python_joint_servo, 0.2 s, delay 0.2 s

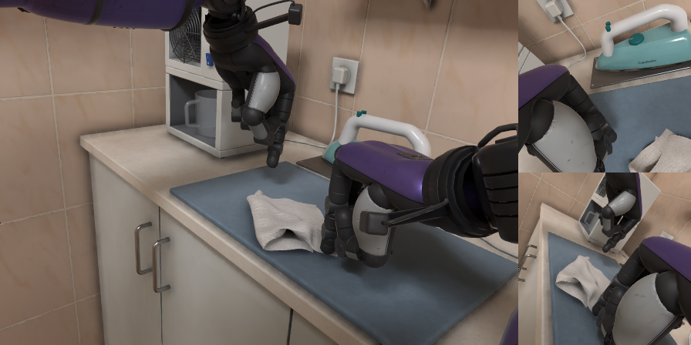R joints -43 117 29 130 6 -31 106, 746 -343 874, 36 22 -91, 87 26 41, 0, tips 37 76 141, 31 81 217, 11 76 130, -17 70 116, -39 68 105. L joints 102 -18 -96 27 -88 60 -152, 970 -232 923, -14 -9 -99, -93 35 10, 0, tips 36 -77 140, 30 -84 218, 11 -76 130, -18 -70 116, -39 -68 105. Torso joints 341. Camera 169 -256 1204, 93 5 -37, 8 -99 7
right.servo_j([-0.753, 2.035, 0.510, 2.265, 0.108, -0.545, 1.845])
right.gripper.move(0.000)
right.move_thumb(0.037, 0.076, 0.141)
right.move_index(0.031, 0.081, 0.217)
right.move_middle(0.011, 0.076, 0.130)
right.move_ring(-0.017, 0.070, 0.116)
right.move_little(-0.039, 0.068, 0.105)
left.servo_j([1.784, -0.309, -1.670, 0.468, -1.544, 1.049, -2.649])
left.gripper.move(0.000)
left.move_thumb(0.036, -0.077, 0.140)
left.move_index(0.030, -0.084, 0.218)
left.move_middle(0.011, -0.076, 0.130)
left.move_ring(-0.018, -0.070, 0.116)
left.move_little(-0.039, -0.068, 0.105)
torso.move(0.341)

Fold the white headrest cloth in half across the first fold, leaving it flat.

right.servo_j([-0.591, 1.956, 0.430, 2.265, 0.292, -0.466, 1.650])
right.move_thumb(0.037, 0.077, 0.140)
right.move_index(0.030, 0.085, 0.218)
right.move_little(-0.039, 0.067, 0.104)
left.servo_j([1.781, -0.315, -1.670, 0.455, -1.544, 1.048, -2.655])
